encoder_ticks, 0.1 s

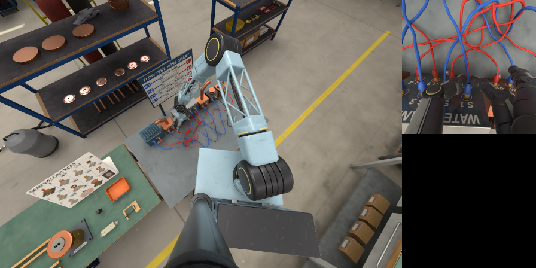R joints -18 73 29 100 106 -28 141, 535 411 121, 1 2 -100, -74 67 0, 2, tips 0 -15 177, 30 94 176, 0 11 179, -30 94 176. Torso joints 898. Base. Head 5 68. Camera -3 208 1174, 38 4 -92, 10 -100 0
1845,2881,2373,3181,3250,1733,3650,2,0,-15,177,30,94,176,0,11,179,-30,94,176,898,0,0,2048,2110,2816

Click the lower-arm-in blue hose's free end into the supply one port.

1847,2889,2384,3159,3263,1721,3629,0,0,9,166,30,95,177,0,-24,160,-30,95,176,898,0,0,2048,2108,2816
